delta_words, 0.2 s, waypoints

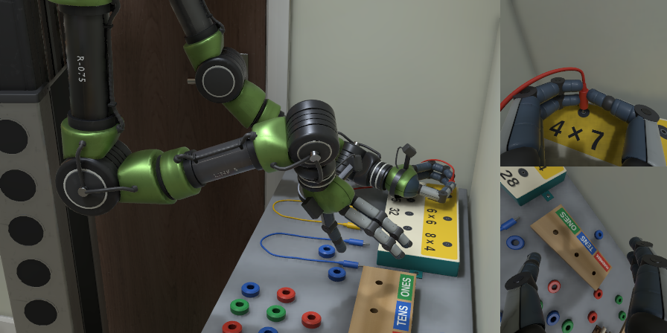R 189 571 877, 61 79 -9, 50 -47 -73, 126, tips 0 -75 146, 12 74 147, -12 74 147. L 443 644 1234, 100 6 3, 2 10 -99, 5, tips 0 12 127, 12 -10 130, -12 -11 130. Base. Camera 713, 0 44 90, 100 0 0

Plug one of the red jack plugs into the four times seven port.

R right 0i500500500m500500500 L left 1 down 5 away 1 tipaway 0 close 5t500494497i500505497m500506497 B500500500
